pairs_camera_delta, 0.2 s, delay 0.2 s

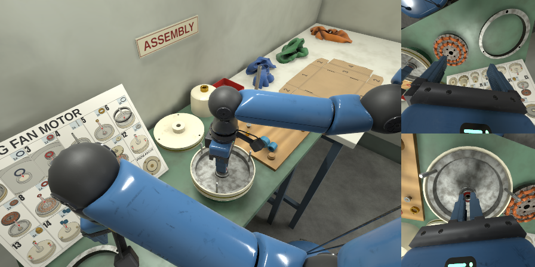R 62 91 668, 4 71 71, -33 68 -66, 13. L -134 181 451, 0 60 80, -96 22 -17, 94. Base. Camera 618, -3 -71 -71

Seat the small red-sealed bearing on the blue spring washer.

R: position x=+2 y=+8 z=+8 | base forward=+0 left=+0 turn_left=+0.0
